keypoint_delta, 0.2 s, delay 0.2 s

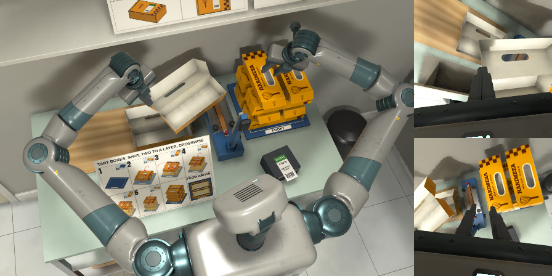R 261 1155 899, -22 92 33, 96 26 -9, 34. L -165 1217 800, 16 97 18, 65 -24 72, 0. Base. Camera 1578, 3 88 48, 100 -3 0

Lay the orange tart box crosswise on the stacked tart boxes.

R398450447524517482518510452 L557408474493504489500502483 B500500500
